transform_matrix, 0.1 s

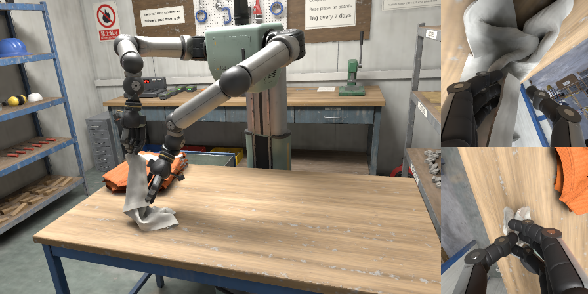R 617 -125 1050, 25 1 -97, -95 -21 -24, 0, tips 0 -4 142, 23 0 143, 0 14 149, -23 0 143. L 638 -43 888, 67 -4 -74, 45 81 37, 37, tips 0 28 145, 23 -26 147, 0 -27 146, -23 -26 147. Base. Camera 1296 900 1449, -71 -62 -33, -63 77 -8
right matrix: 0.205 -0.947 0.246 0.617 -0.978 -0.210 0.006 -0.125 0.046 -0.242 -0.969 1.050; gripper: 0.000; thumb: 0.000 -0.004 0.142; index: 0.023 0.000 0.143; middle: 0.000 0.014 0.149; ring: -0.023 0.000 0.143
left matrix: -0.583 0.453 0.675 0.638 0.586 0.809 -0.038 -0.043 -0.563 0.374 -0.737 0.888; gripper: 0.037; thumb: 0.000 0.028 0.145; index: 0.023 -0.026 0.147; middle: 0.000 -0.027 0.146; ring: -0.023 -0.026 0.147
base: 0.000 0.000 0.000

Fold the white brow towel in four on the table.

right matrix: 0.205 -0.947 0.246 0.616 -0.978 -0.210 0.006 -0.124 0.046 -0.242 -0.969 1.051; thumb: 0.000 0.005 0.138; middle: 0.000 0.000 0.143
left matrix: -0.582 0.453 0.675 0.638 0.586 0.809 -0.038 -0.045 -0.564 0.373 -0.737 0.887; gripper: 0.029; thumb: 0.000 0.024 0.144; index: 0.023 -0.021 0.147; middle: 0.000 -0.022 0.146; ring: -0.023 -0.021 0.147
